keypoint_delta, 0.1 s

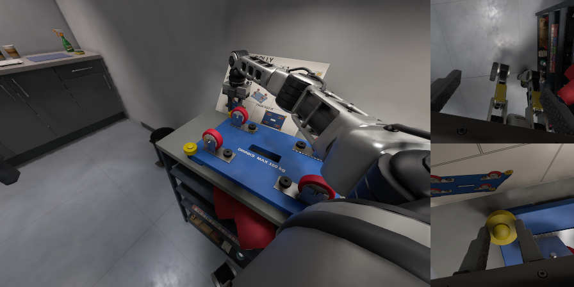R 89 335 608, 0 100 0, 82 0 -58, 35. L -326 156 81, 0 100 0, 83 0 56, 110. Base. Head -34 42. Camera 1261, 0 67 74, 100 0 0

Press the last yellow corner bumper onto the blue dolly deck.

R499496500 L500500500 B500500500
